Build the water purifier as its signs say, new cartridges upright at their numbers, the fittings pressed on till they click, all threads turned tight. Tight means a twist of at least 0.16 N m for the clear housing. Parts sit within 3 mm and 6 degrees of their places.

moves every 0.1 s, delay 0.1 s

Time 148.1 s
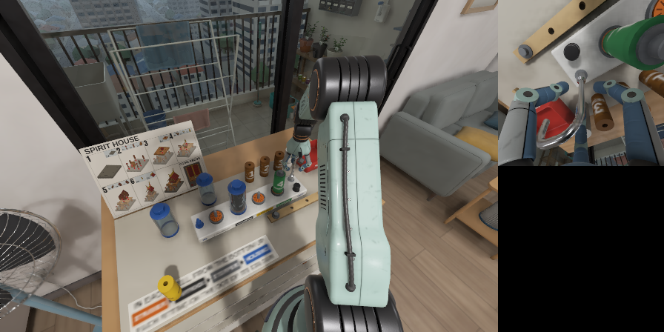C545 R547654401500600500420500560043t500470646i526515646m475515646e542539332

R500509499500508500500
R500508499500503500500
R500505500500501500500
R500503500
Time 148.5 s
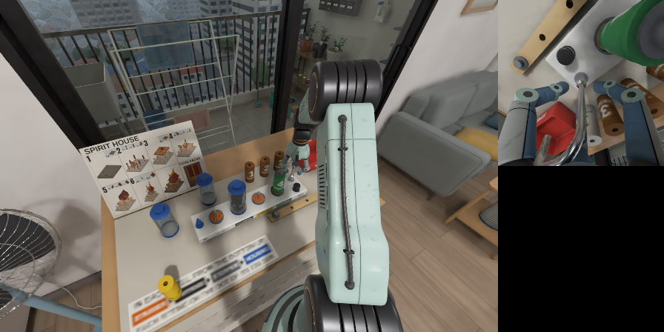C545 R547658400500600500427500568043t500470646i526515646m475515646e542540334

hold
R500501500
hold
hold
hold
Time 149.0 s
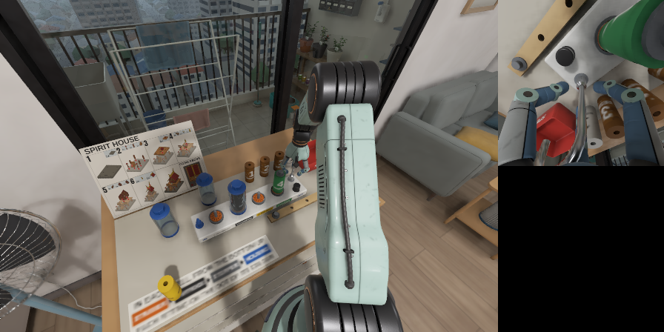C545 R547658401500600500427500568043t500470646i526515646m475515646e542540334

R500500501t500504500i496498500m504498500
R500501501
Ri496498500m504497500
Rt500504500i496497500m504497500
Rm504497500
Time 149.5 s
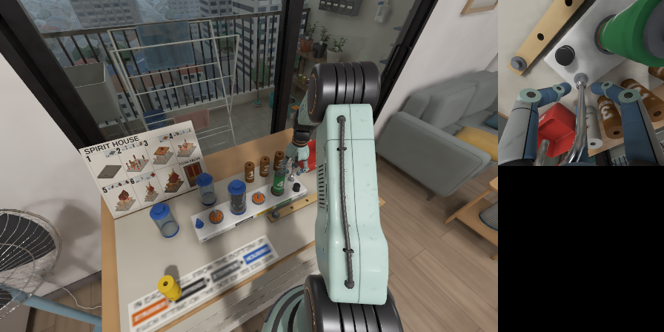C545 R547659401500600500427500568035t500474646i522513646m478512647e542541334

Rt500504500i496497500m504498500
Rt500504500i496498500m504498500
Ri496498500m504498500
Rt500504500i496498500m504498500
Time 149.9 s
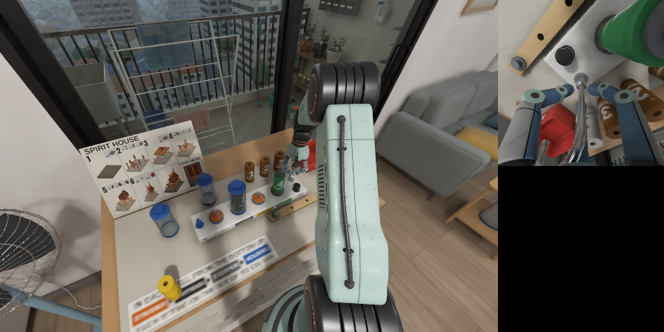C545 R547659401500600500427500568023t500480646i517510646m484509647e542541334

Rt500504500i496498500m504498500
Rt500504501i496498500m504497500
Rt500504501i496498500m504497500
Rt500504500i496497500m505497500
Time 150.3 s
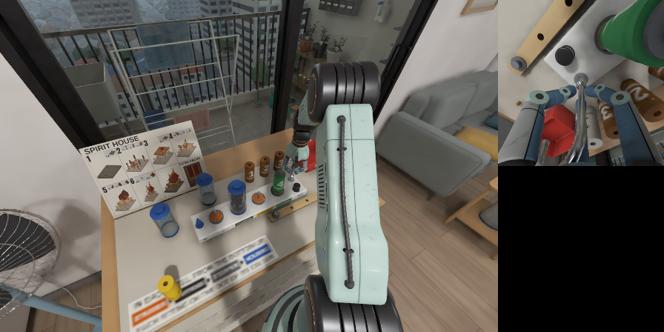C545 R547659401500600500427500568013t500485647i513508647m488507647e542541334

Rt500506500i496497500m505498500
Rt500506500i496497500m505498500
Rt500501499i499499499m502499499
R500500500500497500500t500505497i492495495m509495495
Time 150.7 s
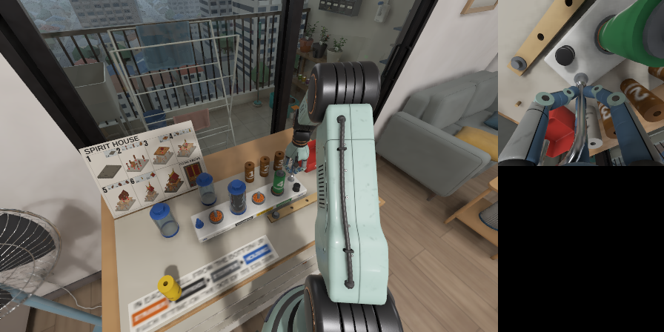C545 R547658401500600500427500568007t500488648i511506648m491505648e542541334

R500501500500494500500t500511493i485491490m515491489
Rt500515491i480489487m519489486
Ri481490488
Rt500514492m518490488
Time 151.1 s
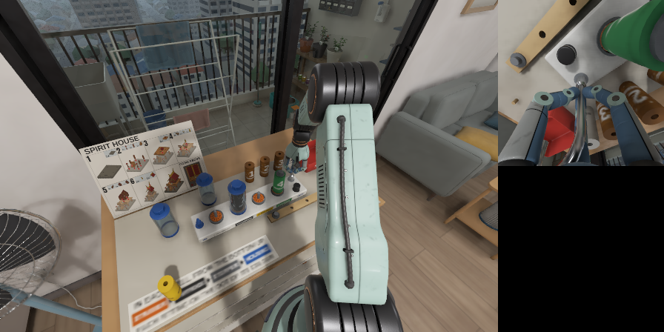C545 R547659401500600500423500564004t500489646i509505646m492504646e542541334

hold
R500500500500499500500t500516490i478487484m521488484
R500500500500497500500t500525484i469482473m531483473
R500500500500496500500t500526482i467481470m532482470
R500503500
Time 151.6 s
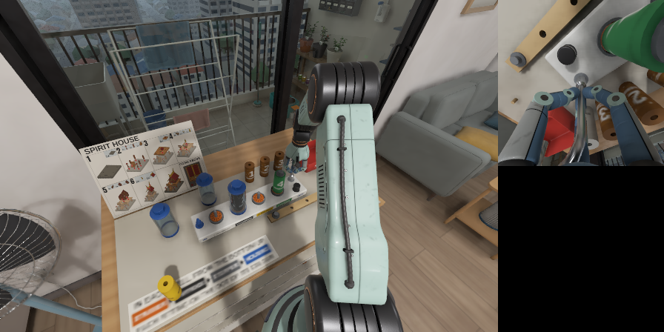C545 R547659401500600500421500562003t500490646i509505646m493504646e542541334

R500508500500499500500
R500512499
R500515499
R500515499
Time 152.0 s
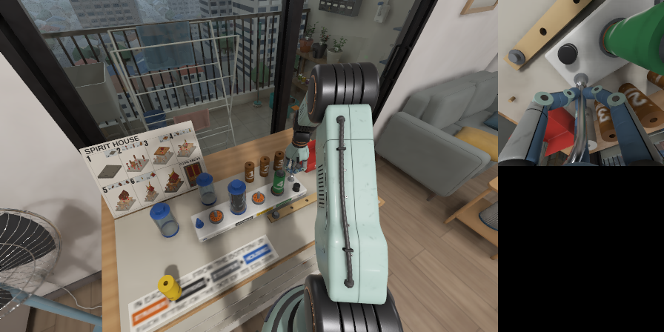C545 R547660402500600501420499560003t500490645i509506645m493504645e542542335

hold
R499510499
R499505499
R499503499
R500501499
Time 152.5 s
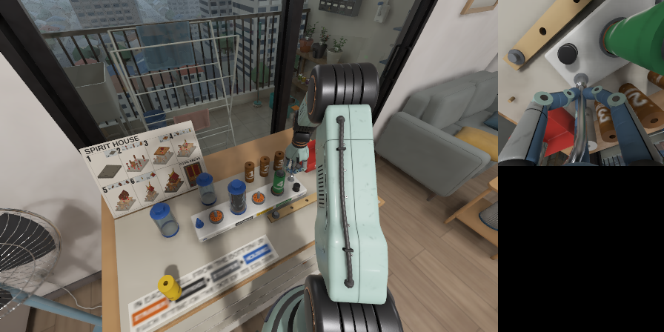C545 R547660401500600501420499560003t500490645i508506645m493504645e542541335

R500501499
hold
hold
R499499499
R499497499
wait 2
R500497499
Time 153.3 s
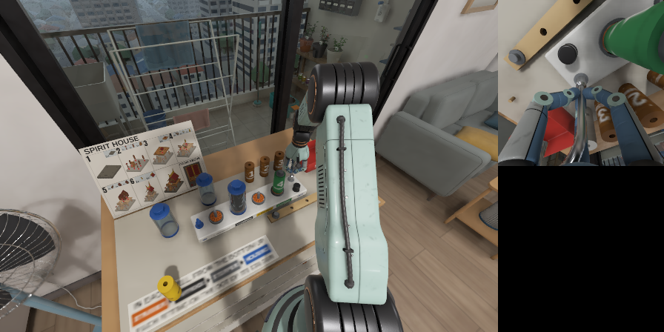C545 R547659401500600500420500560003t500490645i508506645m493504645e542541334

R500496499
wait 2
Rt500514493i482489488m518490488
R500497499t500499500i499500500m501500500
Rt500498500i502501500m498501500
Rt500496499i503502499m497502499
R500498500t500490500i509505499m490506499
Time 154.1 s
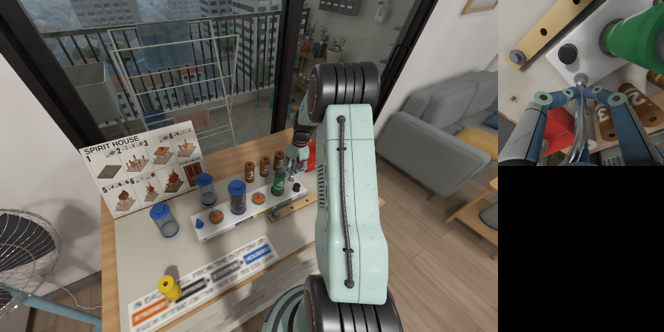C545 R547659401500600500420500560008t500488646i510507646m490505647e542541334

R500498500t500483501i516508500m482511499
Rt500487501i513506501m485509501
R500499500m492505501
R500497500
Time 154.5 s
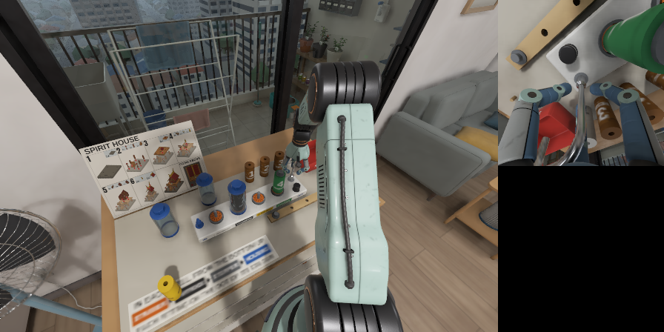C545 R547658401500600500420500560040t500472646i524514646m475514646e542540334

R501496500t500499500
R509493502500501500500
R519490505500502500500
R532488508500503500500
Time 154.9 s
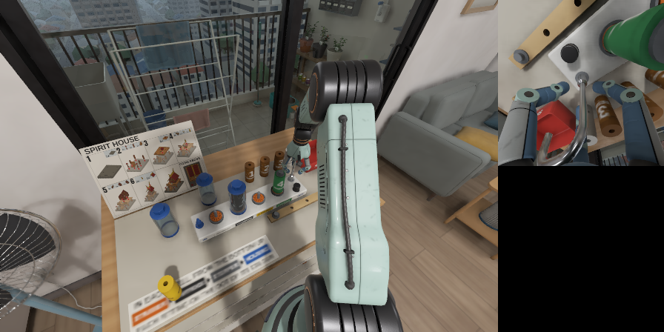C545 R550656401500600500421500561042t500471646i525514646m474515646e544540333

R544487510500504500500
R555485512500505500500i490494497
R562483514501506500500i475487496
R561485514500506500500i484494496
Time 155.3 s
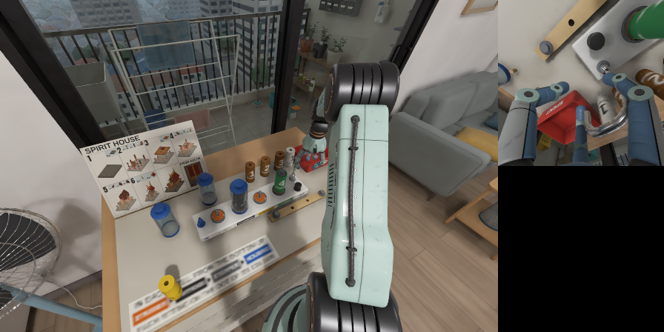C545 R570649406499600500425499566046t500471646i531516647m474515646e555542335

R557485513500506499500i496499499
R549486510500505499500i501501501
R542487508500504499500i504502501
R529490506500503499500i503501501
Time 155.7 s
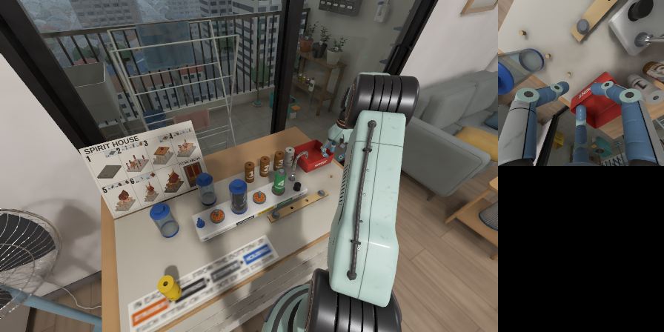C545 R593643412499600500431500572041t500471646i523514646m474515646e565549337

R518491504
R507493502500501500500
R502495501
hold
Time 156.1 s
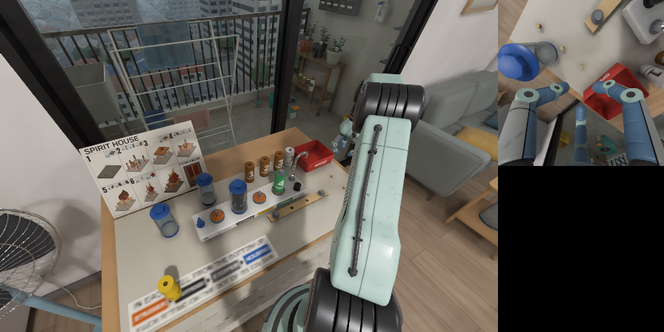C545 R600639413500600500433500574043t500471646i525514646m474515646e568551337

hold
hold
Rt500490500i508505500m492505500
hold
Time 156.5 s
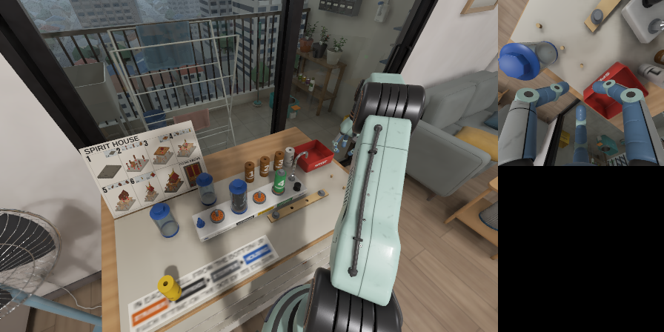C545 R600639414500600500433500574046t500469646i527515646m473516647e568551337

Rm493504500
hold
hold
hold
R495500502500501500500
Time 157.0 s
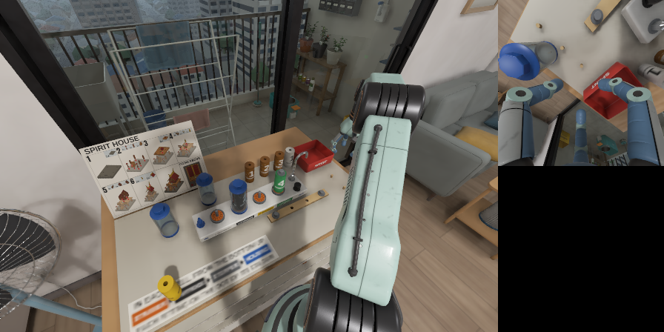C545 R600639414500600500433500574062t500461646i533519646m466520647e568551337

R487501506500504500500
R475502511500508500500
R463503516500511500500
R454504519500513500500
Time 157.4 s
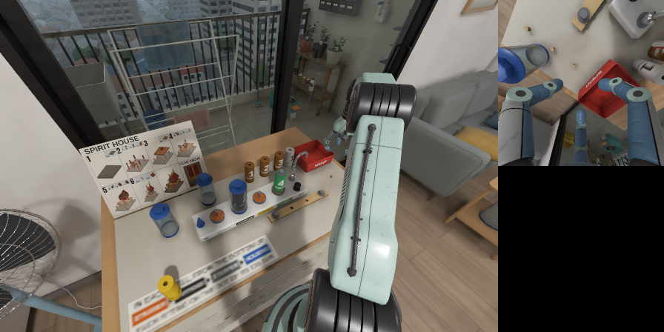C545 R589640418500600500441500581062t500461646i533519646m466520647e563552339

R447505522500515500500
R444505523500517500500
R444506524500517500500
R449508521501515501500
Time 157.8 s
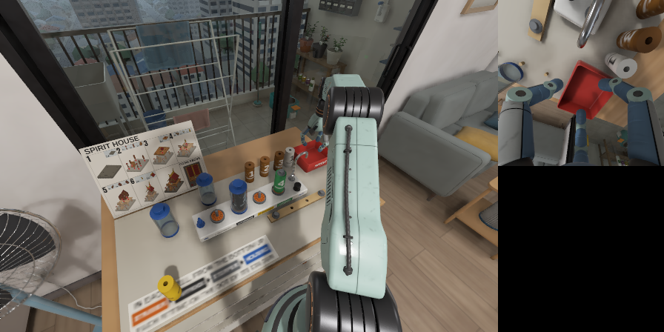C545 R565642427501600499463501593062t500461646i533519646m466520647e552557345

R456510518501513501500
R467511514500510500500
R478513510500506500500
R488512505501503501500
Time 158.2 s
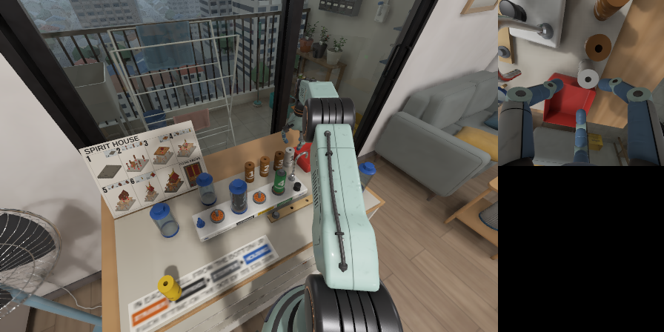C545 R550647433501600499477501597062t500461646i533519646m466520647e545565349

R496510502
R500507500
R500504500500500500500
R500501500
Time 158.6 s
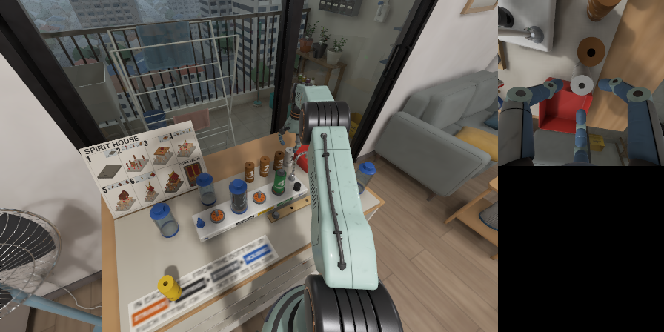C545 R548650433500600500478500598062t500461646i533519646m466520647e544566349

hold
hold
R500509500
R499518501
R498522501
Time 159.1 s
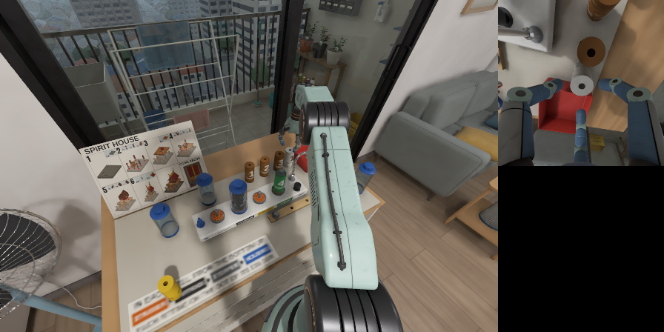C545 R548653434500600500478500598062t500461646i533519646m466520647e544568350

R499520500
R500518500
R500514500
R500507500
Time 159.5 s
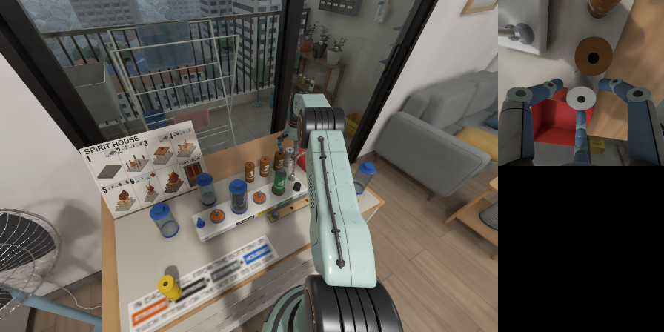C545 R548661434500600500478500598062t500461646i533519646m466520647e544572351

hold
hold
hold
Rt500505500i495497500m505497500
R500501500t500511500i490494500m510494500
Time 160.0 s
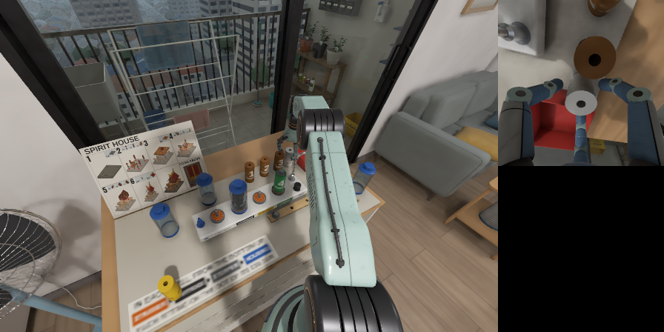C545 R548662434500600500478500598062t500461646i533519646m466520647e544572351

Rt500511500i490494500m510494500
Rt500511500i490494500m510494500
Rt500502500i497498499m503498499
Rt500506498i491495496m509495496
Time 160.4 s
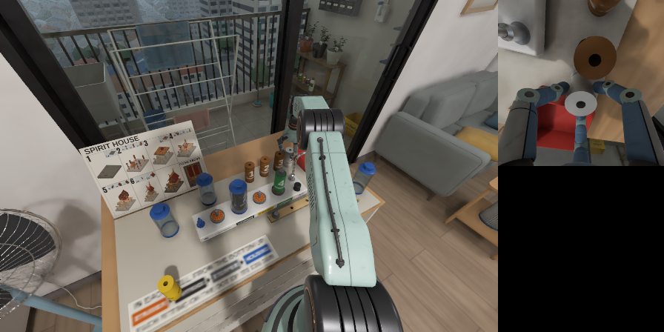C545 R548662434500600500478500598039t500473647i524514647m476514647e544572351

Rt500512495i483490492m516490492
Rt500516493i480489490m519489490
R500499500i481489491
Ri482489491m518490491
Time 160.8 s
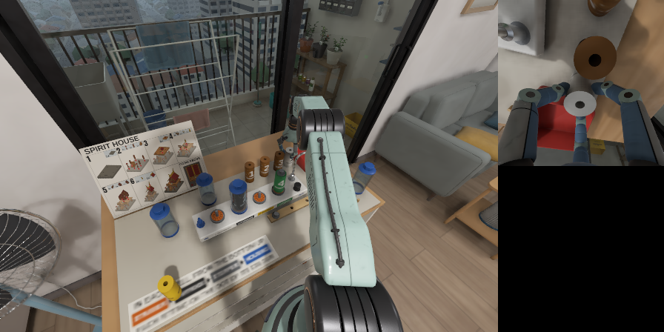C545 R548663434500600500478500598036t500473646i522513646m478513646e544572351

R499497500
R499488500
R500479500
R500472500
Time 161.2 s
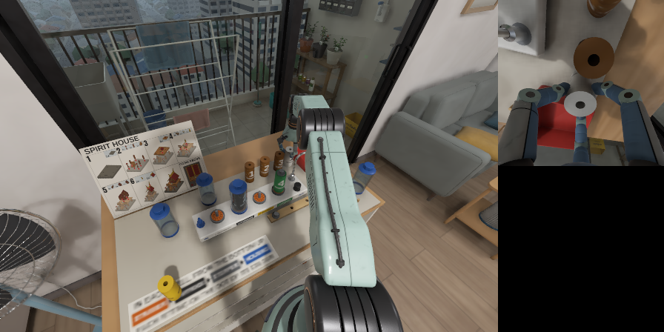C545 R548660434500600500478500598036t500474646i522513646m478513646e544571351

R500469500
R500468500
R500467501
R500468500
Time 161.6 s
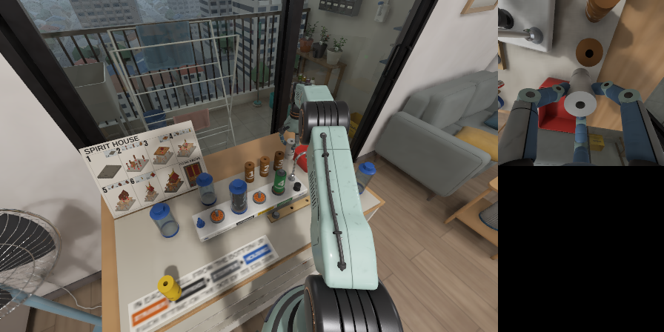C545 R548646434500600500478500598036t500474646i522513646m478513646e544564348

R499469499
R494471494500499500500
R486472487500498500500
R477474477499497500500
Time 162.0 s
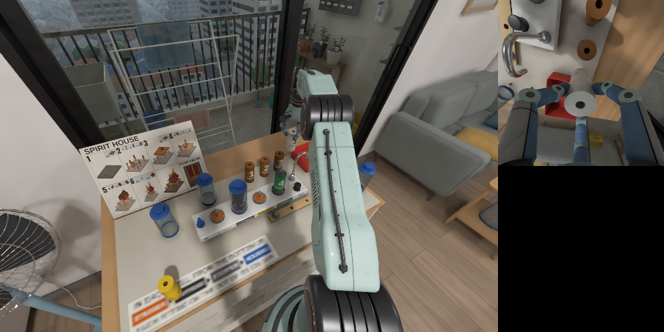C545 R546632432500600500477500597036t500474646i522513646m478513646e542556344

R470476469499496500500
R464478463500495500500i483488491m517489492
R461480461500495500500
R459481459500494500500
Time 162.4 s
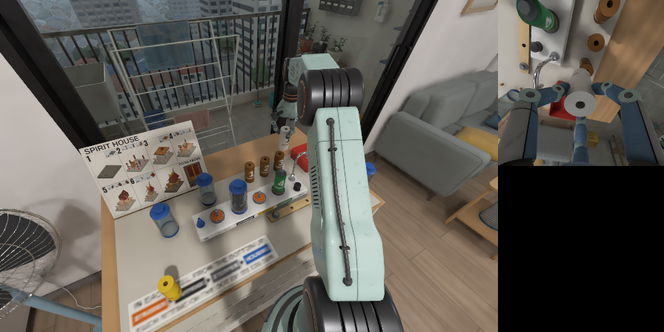C545 R535623420500600500472500596036t500474646i522513646m478513646e537542335

R459481459499494500500
R460482459499494500500
R460484460499495501500
R460485460499495501500
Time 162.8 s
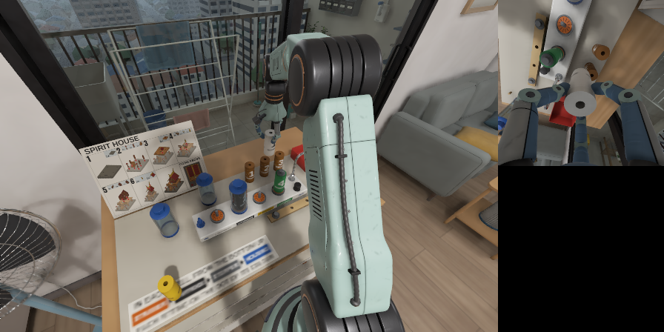C545 R515615399501600501463499593036t500474646i522513646m478513646e528525315

R460485460499494500500
R459487459499494500500
R459489459499494500500
R460492460499495501500
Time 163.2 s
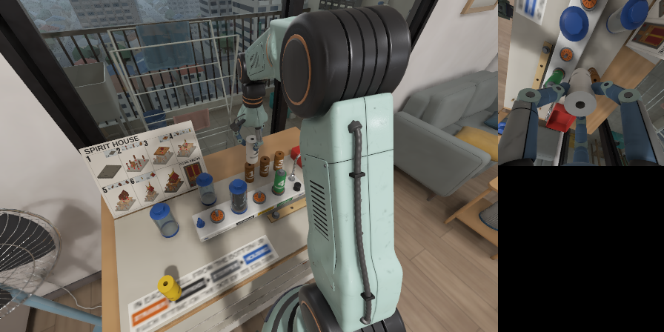C545 R498609381501600501455500589036t500474646i522513646m478513646e524517301

R459495460499495501500
R459499460499494500500
R460504460499494500500
R465510465499495501500i483488491m516488492
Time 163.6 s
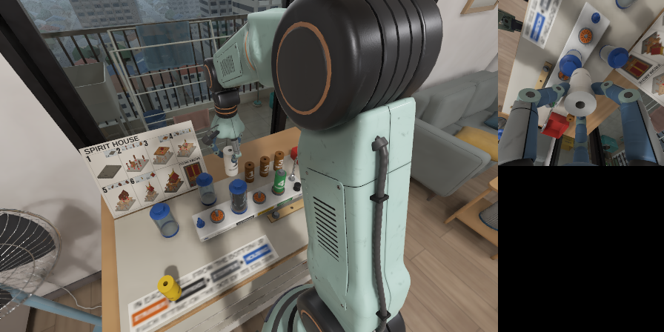C545 R481607362501600501447500585036t500474646i522513646m478513646e522514292

R472517472499496501500
R480524480
R488530488500499500500
R495533495
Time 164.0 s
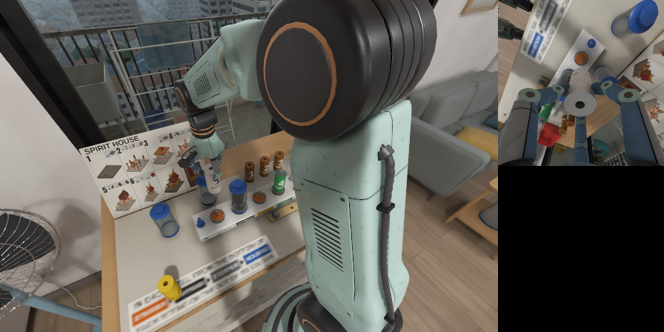C545 R470616351501600500443500582036t500473646i522512646m478513646e518515291

R498534498
R500533500
R501531500
R501525500
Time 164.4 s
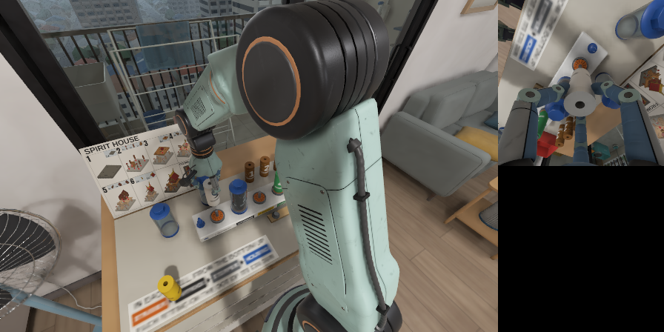C545 R469631350501600500443500582036t500473646i522512646m478512646e514518297

R500518500
R500509500
hold
R500500500
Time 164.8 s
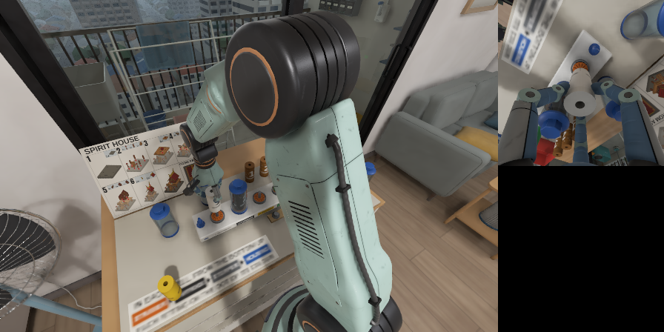C545 R469638350500600500443500582036t500473646i522512646m478512646e512520299

hold
hold
R501504500499500501500
R501509500498500501500
R501512500
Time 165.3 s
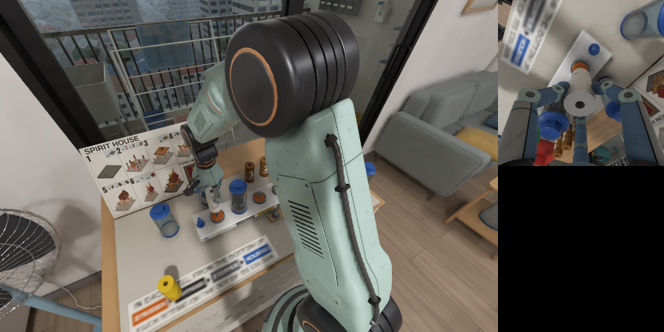C545 R469639350500600499443500582036t500473646i522512646m478512646e511521300

R500514500t500516493i484487491
R500519500
R500521500
R500518500
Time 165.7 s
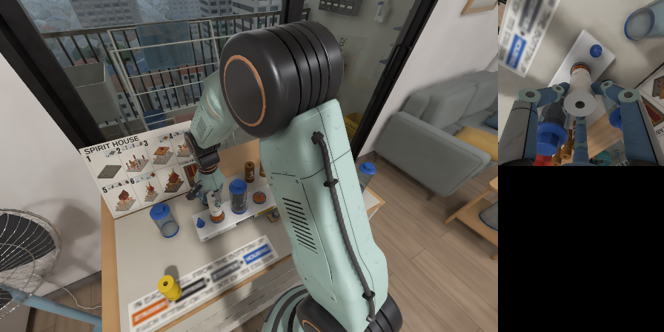C545 R469646350500600498443501582036t500473646i522512646m478512646e509524304

R500513500
R500506500
hold
R500501500
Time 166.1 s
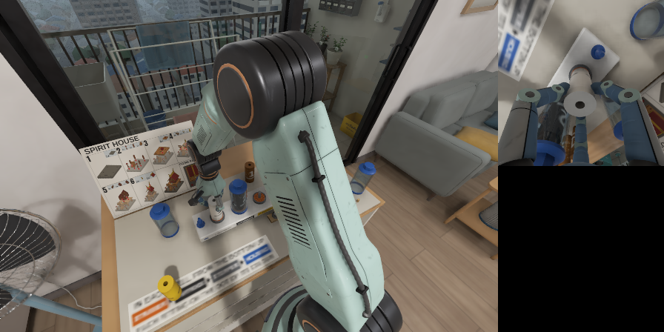C545 R469651350500600498443501582036t500473646i523512646m478512645e507525306

hold
Rt500512495i487490494m512491495
Rt500504499i496497499m504497499
R500500500t500499500i501501500m499501500
R500499500t500497500i503502500m497502500
R500497500t500495500i504502500m496502500
R500490500t500489500i510506500m489506500
